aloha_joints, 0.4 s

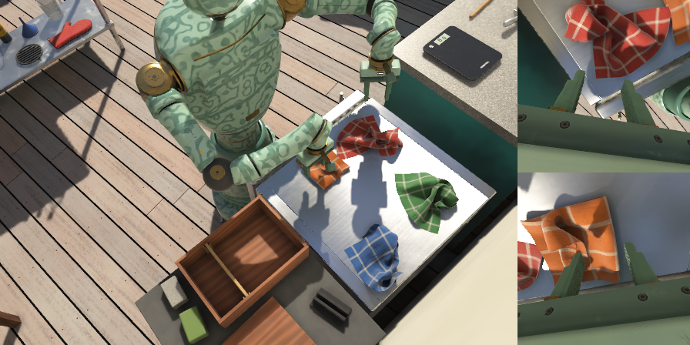R joints 79 9 -79 90 111 -120 120, 452 16 52, 0 0 -100, 0 -100 0, 55. L joints 60 63 -40 124 124 -126 52, 434 294 151, 17 -9 -98, -69 -72 -5, 50. Torso joints 306. Base. Camera 901 -426 1177, -43 23 -87, 63 77 -10
[1.054, 1.095, -0.702, 2.165, 2.164, -2.200, 0.906, 0.46, 1.372, 0.149, -1.387, 1.578, 1.942, -2.097, 2.089, 0.50, 0.306, 0.000, 0.000, 0.000]

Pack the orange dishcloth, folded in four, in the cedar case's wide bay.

[1.054, 1.094, -0.703, 2.165, 2.164, -2.200, 0.908, 0.46, 1.370, 0.156, -1.385, 1.583, 1.940, -2.096, 2.085, 0.50, 0.306, 0.000, 0.000, 0.000]
